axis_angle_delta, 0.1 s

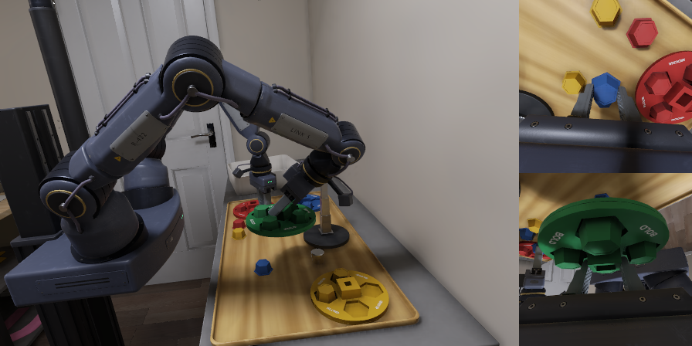R 460 -127 997, -60 38 -71, -55 -84 1, 41. L 436 162 878, -1 0 -100, -39 92 1, 35. Base. Camera 406 -795 1289, 2 96 -29, 99 -6 -10

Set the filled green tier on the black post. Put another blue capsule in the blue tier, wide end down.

right position: 2.4 2.2 3.0; rotation: 0.05 -0.01 -1.00 9.5; gripper: 3.2
left position: 2.7 3.2 0.0; rotation: -0.03 -0.06 1.00 6.5; gripper: 3.0
base: 0.0 0.0 0.0
